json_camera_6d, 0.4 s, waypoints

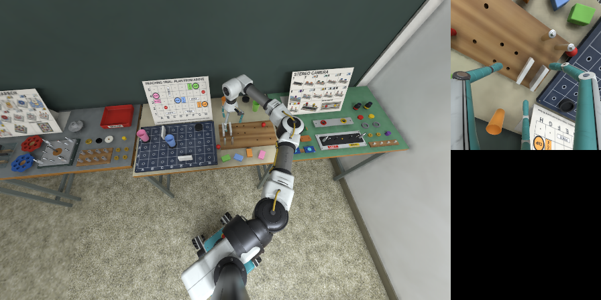R 31 -180 1134, 0 46 89, -99 11 -5, 117, tips 0 -65 199, 56 33 199, -56 32 200. Base. Head -36 62. Camera 1031, 0 -46 -89
{"arm": {"position": [0.031, -0.180, 1.134], "rotation": [0.121, 0.881, -0.458, -0.993, 0.108, -0.055], "gripper": 0.117, "thumb": [0.000, -0.065, 0.199], "index": [0.056, 0.033, 0.199], "middle": [-0.056, 0.032, 0.200]}, "base": [0.000, 0.000, 0.000], "head": [-0.631, 1.084]}

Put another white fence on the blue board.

{"arm": {"position": [0.032, -0.171, 1.152], "rotation": [0.106, 0.881, -0.461, -0.994, 0.095, -0.049], "gripper": 0.118, "thumb": [0.000, -0.065, 0.199], "index": [0.056, 0.033, 0.199], "middle": [-0.057, 0.032, 0.200]}, "base": [0.000, 0.000, 0.000], "head": [-0.628, 1.084]}
